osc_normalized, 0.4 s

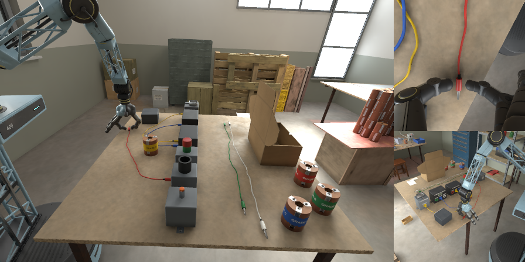R 548 311 793, 0 0 -100, -100 -3 0, 25, tips 0 -25 158, 30 124 157, 0 23 160, -30 125 157. Base. Camera 697 -836 1360, 23 86 -46, 97 -24 4

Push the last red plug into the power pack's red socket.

[0.001, 0.001, -0.074, 0.000, 0.000, 0.000, 0.82, 0.000, 0.039, -0.002, 0.000, 0.000, 0.000, 0.000, -0.034, -0.001, 0.000, 0.000, 0.000, 0.000, 0.000, 0.000]
